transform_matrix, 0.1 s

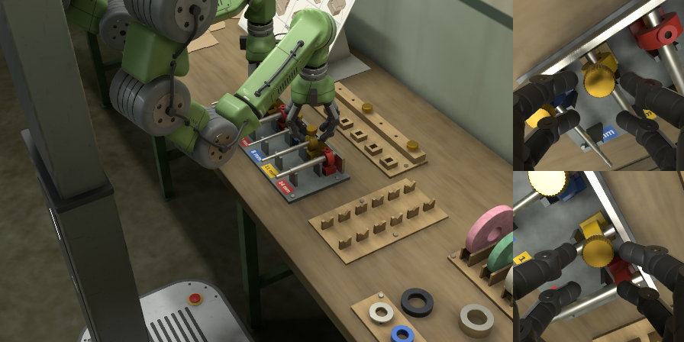R 396 -117 92, 0 0 -100, 87 -49 0, 33, tips 19 -24 146, 18 24 147, -18 23 147, -18 -24 147. L 390 100 91, -1 0 -100, -56 -83 0, 33, tips 19 24 146, 18 -24 147, -18 -24 146, -18 24 146. Base. Camera -245 -1126 1001, 34 68 -65, 88 -48 -4
right matrix: 0.491 0.871 0.000 0.396 0.871 -0.491 0.000 -0.117 0.001 0.000 -1.000 0.092; gripper: 0.033; thumb: 0.019 -0.024 0.146; index: 0.018 0.024 0.147; middle: -0.018 0.023 0.147; ring: -0.018 -0.024 0.147
left matrix: 0.827 -0.562 -0.007 0.390 -0.562 -0.827 0.000 0.100 -0.006 0.004 -1.000 0.091; gripper: 0.033; thumb: 0.019 0.024 0.146; index: 0.018 -0.024 0.147; middle: -0.018 -0.024 0.146; ring: -0.018 0.024 0.146
base: 0.000 0.000 0.000

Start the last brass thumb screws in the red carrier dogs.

right matrix: 0.491 0.871 0.000 0.396 0.871 -0.491 0.000 -0.117 0.000 0.000 -1.000 0.107; middle: -0.018 0.024 0.147
left matrix: 0.827 -0.562 -0.007 0.390 -0.562 -0.827 0.001 0.101 -0.006 0.004 -1.000 0.106; thumb: 0.019 0.024 0.147; index: 0.018 -0.025 0.146
